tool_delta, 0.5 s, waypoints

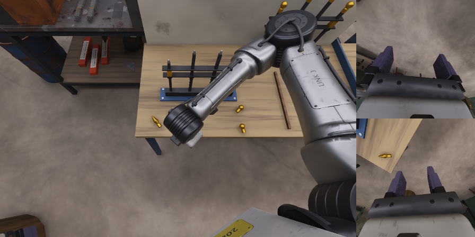R 27 548 157, 8 99 13, 73 3 -68, 51. L -471 576 -162, 0 100 0, 87 0 50, 94. Base. Head -30 69. Camera 814, 0 93 37, 100 0 0

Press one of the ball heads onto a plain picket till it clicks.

R635580618492484448500 L500500500 B500500500
